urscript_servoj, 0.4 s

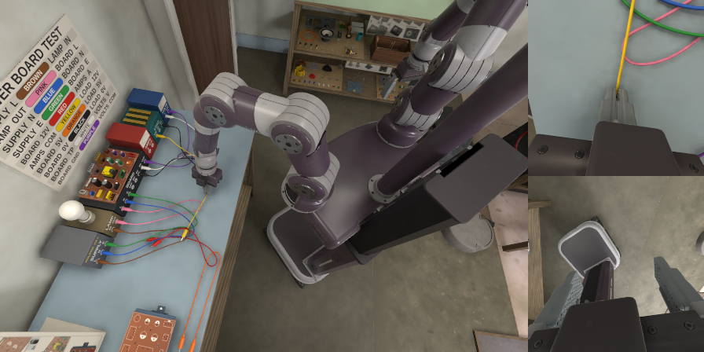R joints 52 -9 21 138 0 31 -31, 189 -353 226, 0 0 -100, -35 -94 0, 94. L joints 29 23 61 81 -44 23 134, 314 401 19, -15 22 -96, 85 53 -1, 3. Torso joints 755. Base. Camera -81 448 872, 35 -27 -90, -56 -83 4
servoj([0.9056, -0.1630, 0.3643, 2.4013, -0.0056, 0.5374, -0.5454]) # right
rq_move(0) # right
servoj([0.5146, 0.3994, 1.0649, 1.4070, -0.7635, 0.3941, 2.3432]) # left
rq_move(248) # left
set_torso([0.755])
set_base([0.000, 0.000, 0.0000])

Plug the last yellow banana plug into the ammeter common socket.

servoj([0.9056, -0.1651, 0.3758, 2.3968, -0.0050, 0.5326, -0.5461]) # right
servoj([0.3505, 0.2813, 1.1331, 1.5215, -0.8287, 0.3580, 2.5002]) # left
rq_move(255) # left
set_torso([0.757])
set_base([0.000, 0.000, -0.0001])
